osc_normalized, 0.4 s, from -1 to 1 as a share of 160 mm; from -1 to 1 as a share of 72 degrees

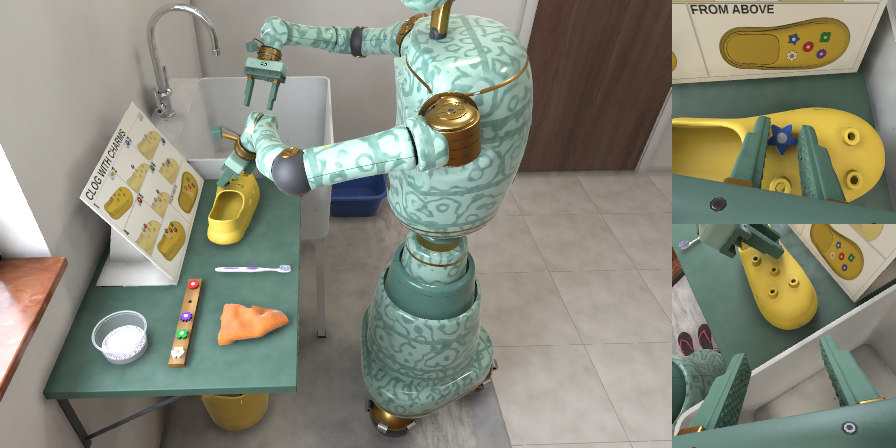R 507 -248 213, 22 63 -74, 95 -32 0, 60. L 586 -32 106, 55 -17 -82, -28 -96 1, 25. Base. Camera 303 1149 939, -1 -77 -64, -100 1 0

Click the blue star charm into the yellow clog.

[0.000, 0.000, 0.000, 0.000, 0.000, 0.000, -0.09, 0.004, -0.002, -0.019, 0.000, 0.000, 0.000, 0.28, 0.000, 0.000, 0.000]
